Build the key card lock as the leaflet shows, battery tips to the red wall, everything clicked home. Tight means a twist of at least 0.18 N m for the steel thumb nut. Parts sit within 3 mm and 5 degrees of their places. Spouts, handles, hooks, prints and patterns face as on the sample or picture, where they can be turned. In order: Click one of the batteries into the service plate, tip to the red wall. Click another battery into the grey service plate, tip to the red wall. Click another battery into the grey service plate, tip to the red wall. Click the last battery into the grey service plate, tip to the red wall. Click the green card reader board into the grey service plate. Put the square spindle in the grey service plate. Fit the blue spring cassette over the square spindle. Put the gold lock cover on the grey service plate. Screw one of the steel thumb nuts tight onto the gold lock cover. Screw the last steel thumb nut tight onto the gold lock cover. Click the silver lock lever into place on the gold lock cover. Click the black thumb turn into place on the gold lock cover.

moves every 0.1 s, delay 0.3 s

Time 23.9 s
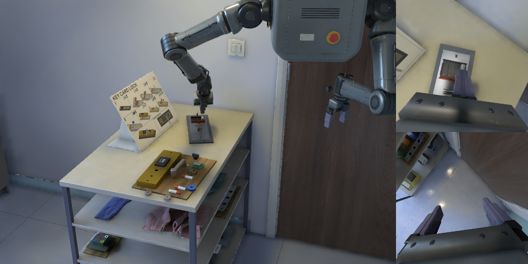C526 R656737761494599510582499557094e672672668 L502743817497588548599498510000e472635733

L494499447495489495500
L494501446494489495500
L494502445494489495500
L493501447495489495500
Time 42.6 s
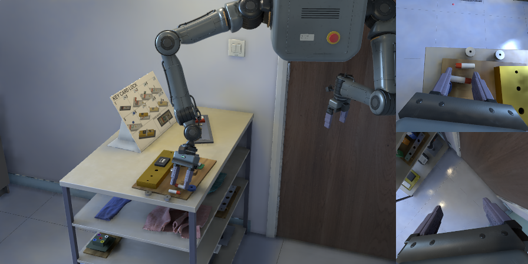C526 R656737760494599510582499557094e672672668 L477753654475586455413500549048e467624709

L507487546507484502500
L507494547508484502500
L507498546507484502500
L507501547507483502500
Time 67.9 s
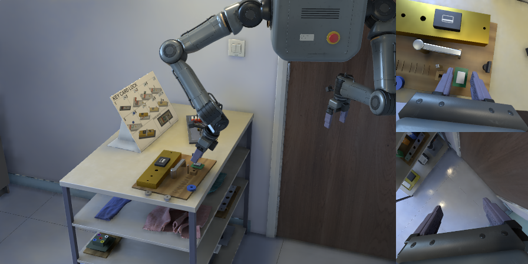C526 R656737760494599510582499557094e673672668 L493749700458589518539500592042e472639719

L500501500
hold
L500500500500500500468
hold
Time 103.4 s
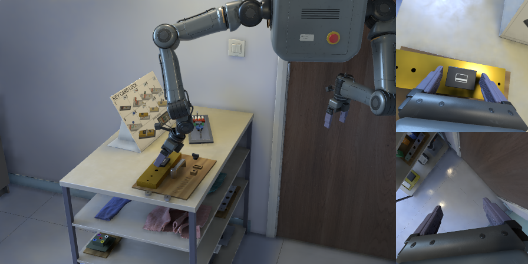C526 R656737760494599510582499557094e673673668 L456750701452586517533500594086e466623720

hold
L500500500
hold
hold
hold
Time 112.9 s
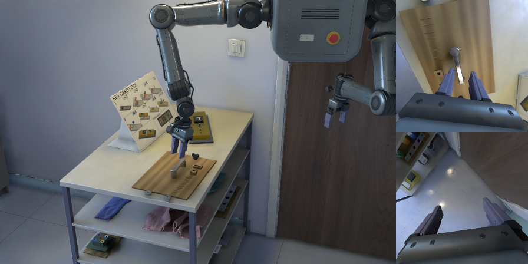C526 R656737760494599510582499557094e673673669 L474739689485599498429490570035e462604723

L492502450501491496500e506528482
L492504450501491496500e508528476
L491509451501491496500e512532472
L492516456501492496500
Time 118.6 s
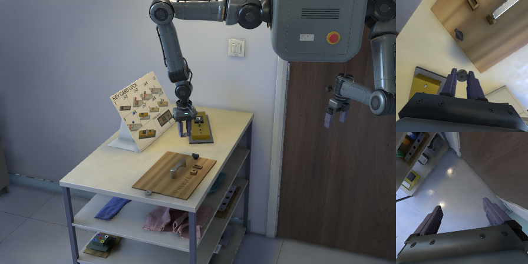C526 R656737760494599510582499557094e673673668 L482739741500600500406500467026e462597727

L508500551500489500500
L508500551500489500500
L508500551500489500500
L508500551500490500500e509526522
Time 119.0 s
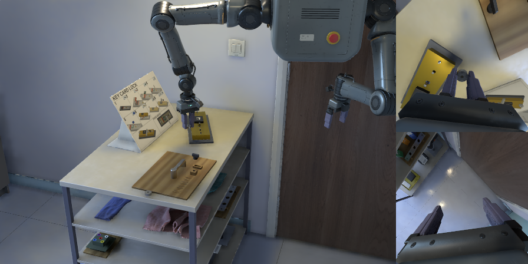C526 R656737760494599510582499557094e673673668 L485739764500600500412500452026e463605731

L508500551500490500500
L508500552500489500500
L508501551500489500500
L508501551500489500500
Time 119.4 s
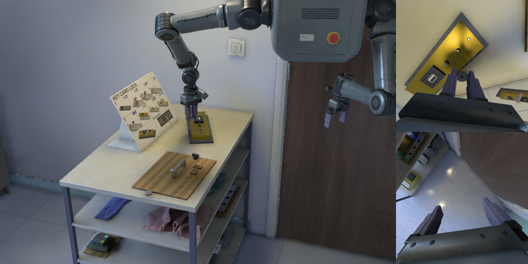C526 R656737760494599510582499557094e673673669 L489739786500600500422500438026e466617738

L507502551500489501500
L507504549500490501500
L507507543501491500500
L505510534501493500500
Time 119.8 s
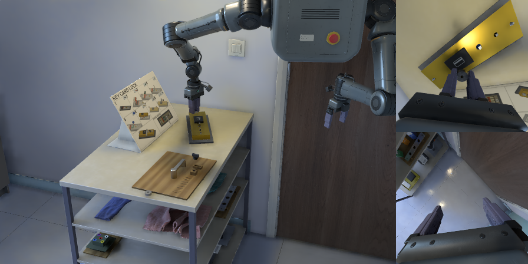C526 R656737760494599510582499557094e673673669 L493740809501600500433500426026e474629751

L503512521500496501500
L501511509500498501500
L499508503
L499505500
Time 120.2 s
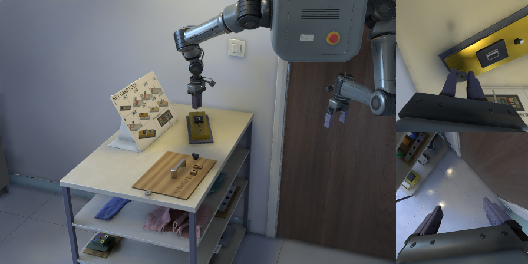C526 R656737760494599510582499557094e673673669 L496742828501600500444501417026e486637765

hold
hold
hold
hold
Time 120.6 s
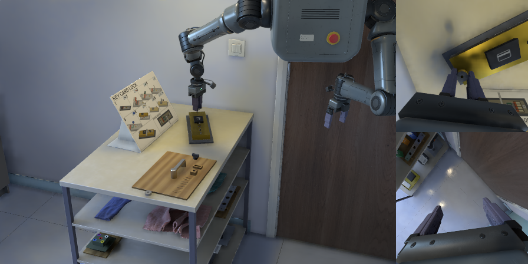C526 R656737760494599510582499557094e673673669 L496746831500600500446500416026e489639768

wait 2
L499501500
L499503500
L499504500
L500505501
L500505501
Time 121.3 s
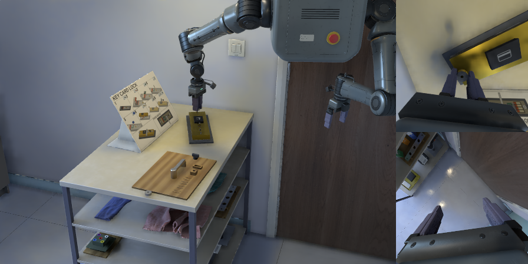C526 R656737760494599510582499557094e673673669 L496746831500600500446500416026e489639767

L500505500
L500504499
hold
hold
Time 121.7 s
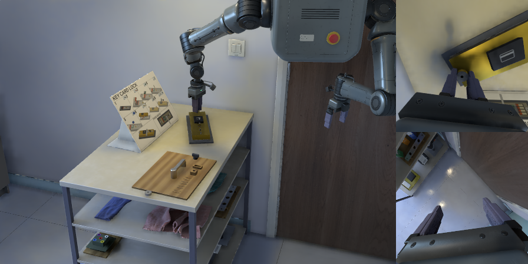C526 R656737760494599510582499557094e673673669 L496749831500600500446500416026e491640768

hold
L500502499500515500500e500495504
L500502499500531500500
L500501499500543500500
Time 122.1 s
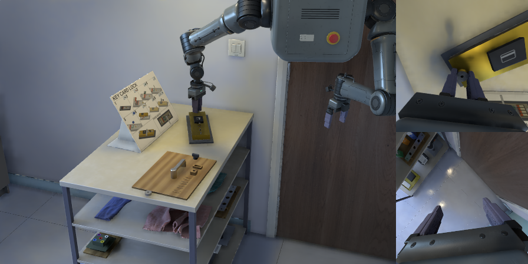C526 R656737761494599510582499557094e673673669 L496749831500600500446500416026e491641768

L500501499500550500500
L500501499499553500500
L500501499499553500500
L499501499500553500500
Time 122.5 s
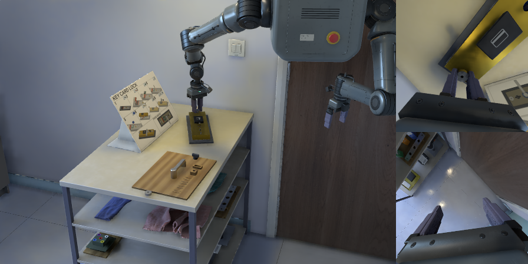C526 R656737761494599510582499557094e673673668 L496749831500600500412500453025e491638770

L499501499500554500500e500490508
L499501499500554501500
L499501499500553501500
L499501499500553500500
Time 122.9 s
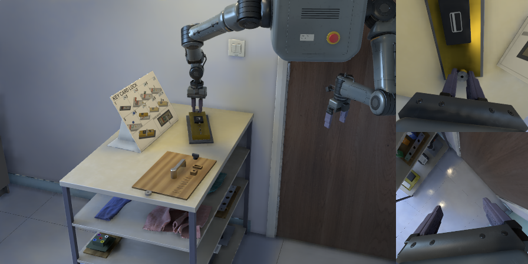C526 R656737760494599510582499557094e673673668 L496749831501600500409501542025e491634773

L498501500500553500500
L498501500500554501500
L498500500500554501500e503490509
L498500500500553501500
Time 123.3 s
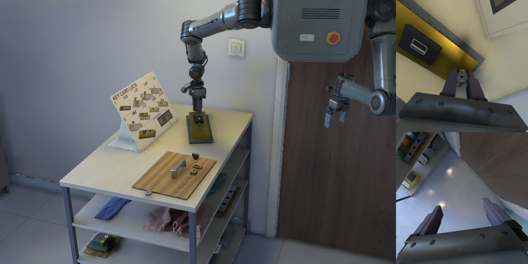C526 R656737761494599510582499557094e673673668 L496749831501600500459500591025e491631775

L498500500500553501500
L498500501500553500500
L499500501500553500500
L499500501501554501500
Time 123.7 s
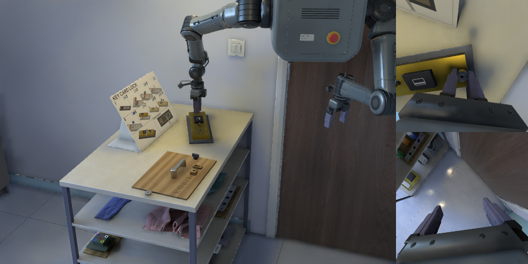C526 R656737760494599510582499557094e673673668 L496749831500600500539500592025e492627778

L499500501501554500500
L499500501500553500500e502497503
L499500501500553501500e500501500
L499500501501553500500e499501500
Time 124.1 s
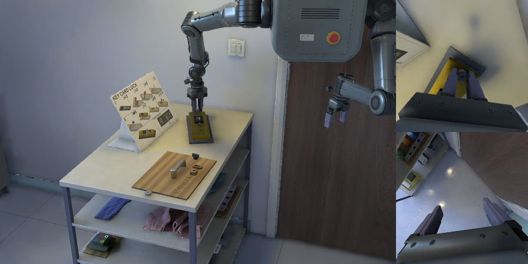C526 R656737760494599510582499557094e673673668 L496749830500600500594500535025e493624780

L500500501500554500500e500501499
L500500501500554500500
L500500501500552500500e500500500
L500500501500546500500
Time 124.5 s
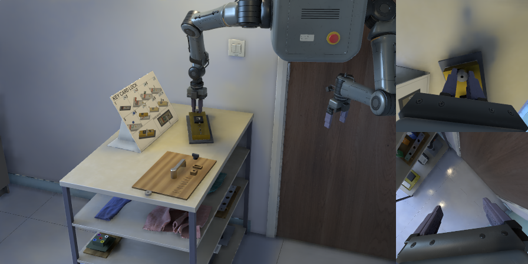C526 R656737760494599510582499557094e673673669 L496750830500600500590500456025e493623781

L500500500500536500508e499501498
L500500500500520500500
hold
L500500500500501500500
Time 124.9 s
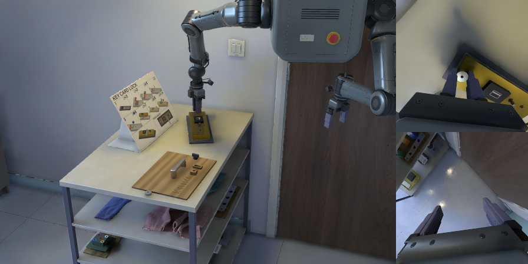C526 R656737760494599510582499557094e673673669 L496750831500600500536500407025e493623781

hold
hold
hold
hold
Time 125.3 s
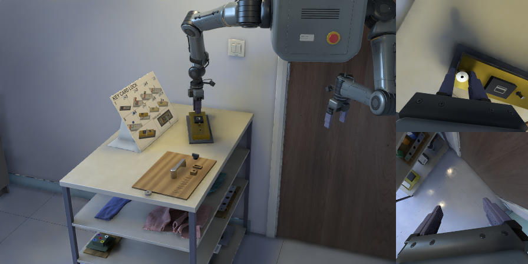C526 R656737760494599510582499557094e673673669 L496750831500600500526500403033e493623781

L500500500500485500500
L500500500500469500500
L500500500500458500500
L500500500501450500500
L501500500501447500500
L500500500500446500500
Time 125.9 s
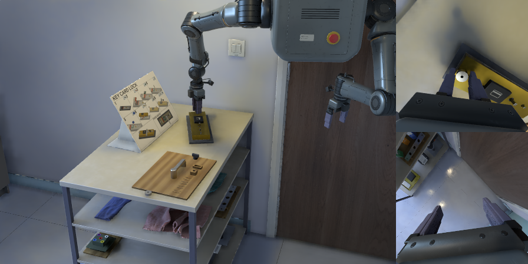C526 R656737760494599510582499557094e673673669 L496750831500600500547500412033e493624780

L500500501500446500500
L500500500500446500500
L500500499500446500500
L500500500500447500500
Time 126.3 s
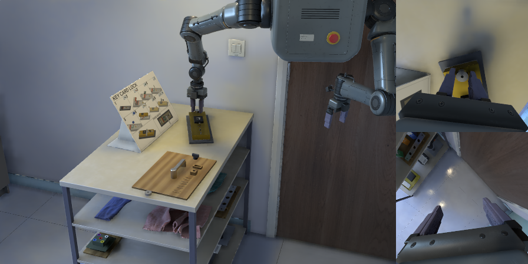C526 R656737760494599510582499557094e673673669 L496750831500600500596500472033e491628777

L500500501500447500500
L500500500500446500500
L500501500500446500500
L500501500500446500500
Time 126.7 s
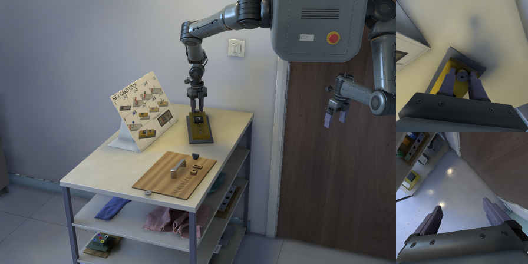C526 R656737760494599510582499557094e673673669 L496749831500600500586500551033e491632774

L501500500500446500500e500505496
L500500500500446500500
L499500500500447500500
L500500499500447500500
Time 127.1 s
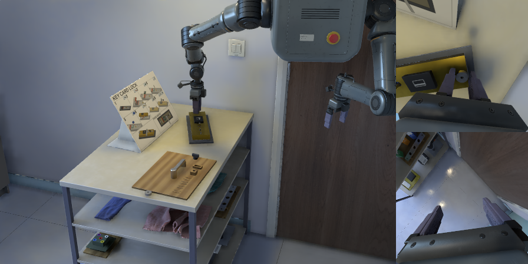C526 R656737760494599510582499557094e673673669 L496750831500600500520500598033e491636771

L501500500500446500500
L500500500500446500500
L500500500500446500500
L500500500500446500500
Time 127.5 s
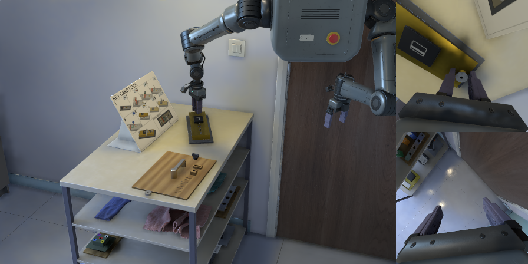C526 R656737760494599510582499557094e673673669 L496750831500600500442500581033e491639769

L500500500500446500500
L500500500500447500500
L500500500500447500500
L500500500500447500500e503505499
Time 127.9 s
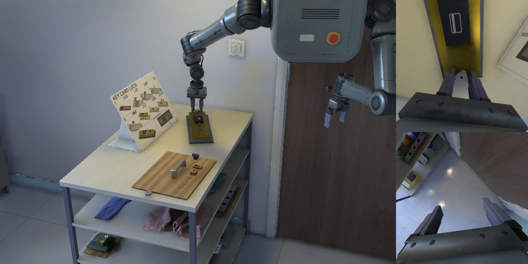C526 R656737760494599510582499557094e673673669 L496750831500600500401500512033e492643767

L500500500500454500500
L500500501500464500500
L500501500500479500500
hold
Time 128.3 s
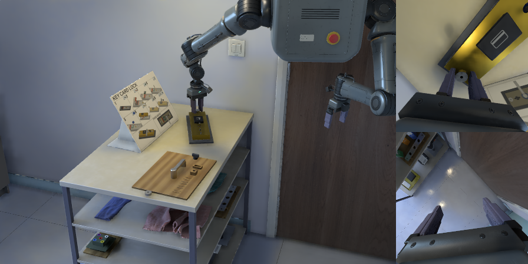C526 R656737760494599510582499557094e673673669 L496750830500600500423500436033e493647765

hold
L500499500500501500490
hold
L500500500500500500500
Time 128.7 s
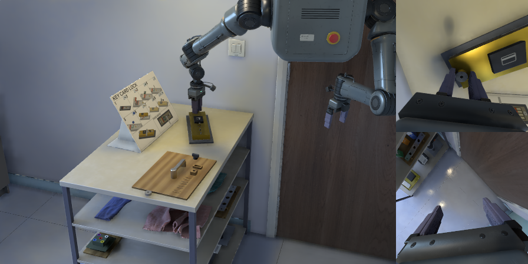C526 R656737760494599510582499557094e673673669 L496750831500600500450500413033e494648764

hold
L500500500500502500500
L500500500500515500500
L500500500500530500500
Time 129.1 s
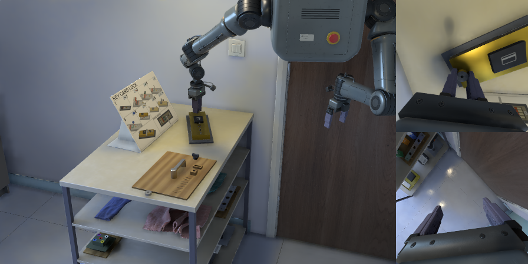C526 R656737760494599510582499557094e673673669 L496749831500600500450500414025e494648764

L500500500500542500500
L500500499500550500500
L500500499500553500500
L500500499500554500500
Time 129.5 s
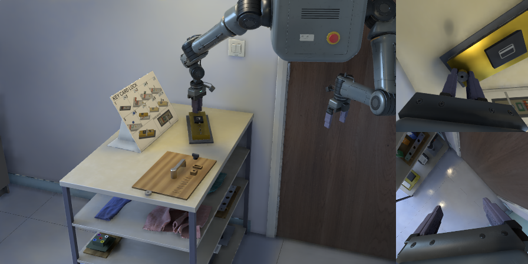C526 R656737760494599510582499557094e673673669 L496749831500600500425500434025e493646765

L500500499500554500500
L500500499500554500500
L499500499500554500500
L499501499500554501500
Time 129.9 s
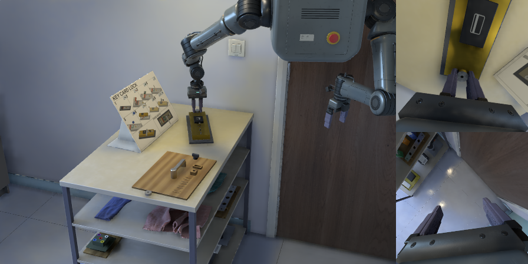C526 R656737761494599510582499557094e673673668 L496750831500600500400500509025e492643767

L499501499500554501500
L499501500500554500500e499489508
L499501500500554500500
L499501500500553501500
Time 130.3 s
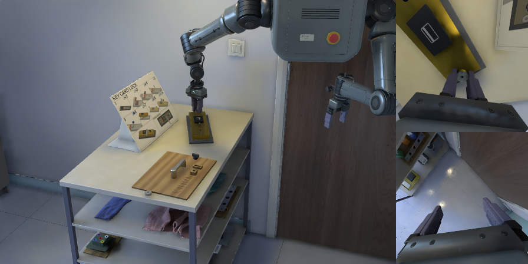C526 R656737761494599510582499557094e673673668 L496750831500600500431500572025e491640768

L499501500500554501500
L499501500500554501500
L499501500500554500500
L499501500500554500500
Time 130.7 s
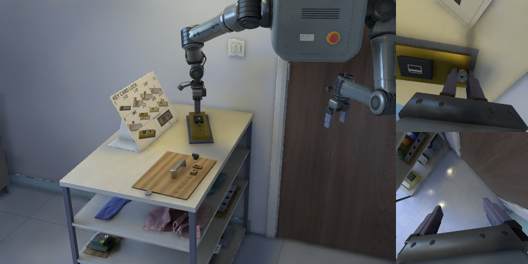C526 R656737760494599510582499557094e673673668 L496750831500600500506500600025e491636771

L499501500501554501500
L499501501501554500500
L499501501500554500500
L499501501500554501500
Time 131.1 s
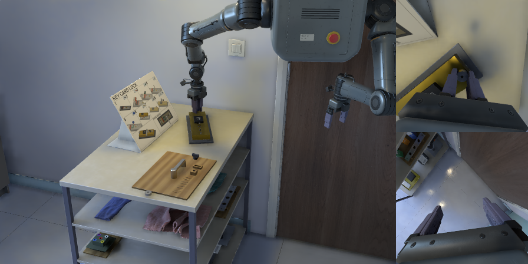C526 R656737760494599510582499557094e673673668 L496750830500600500578500563025e491633774

L500501501500553501500
L500501500500554500500
L500501500500554500500e504489509
L500501500500552500500
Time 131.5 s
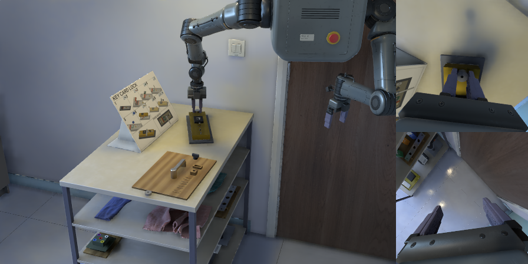C526 R656737760494599510582499557094e673673668 L496750830500600500597500475025e491628777

L500501500500546500500
L500500500500537500508
L500500500500521500500
hold
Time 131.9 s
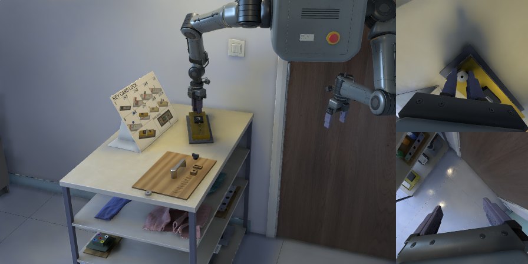C526 R656737761494599510582499557094e673673668 L496750831500600500557500418025e493625780

hold
hold
hold
hold
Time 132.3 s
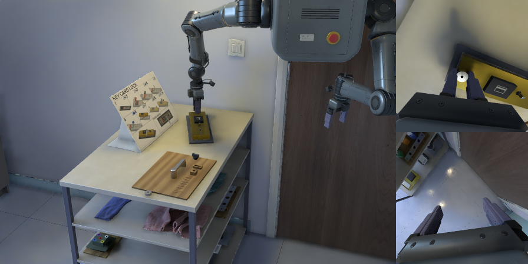C526 R656737760494599510582499557094e673673669 L496750831500600500525500403025e493623781

hold
L500500500500485500500
L500500500500469500500
L500500500500458500500
L500501500500450500500
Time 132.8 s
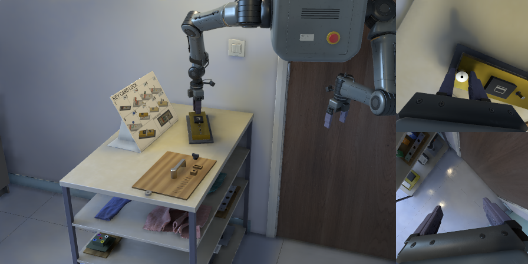C526 R656737760494599510582499557094e673673669 L496750831500600500529500404033e493623781

L501501501500447501500
L500500500500446501500
L500499500500446500500
L499500500500446500500
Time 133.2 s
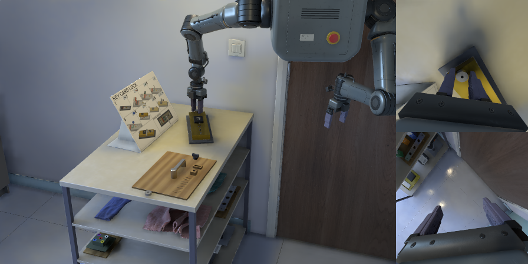C526 R656737760494599510582499557094e673673669 L496750831500600500588500452033e492628778

L500500500500447500500
L501500500500447500500
L500500500500446500500
L500501500500446500500
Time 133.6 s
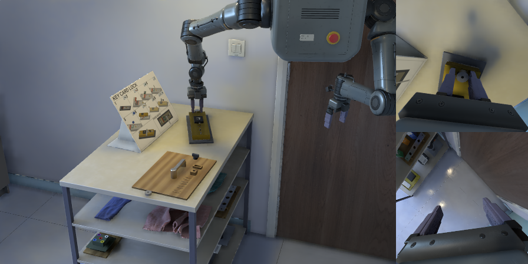C526 R656737760494599510582499557094e673673669 L496750831500600500597500523033e491631775

L500501500500446500500
L501500500500446500500e500505497
L500500500499447500500
L500499501499447500500
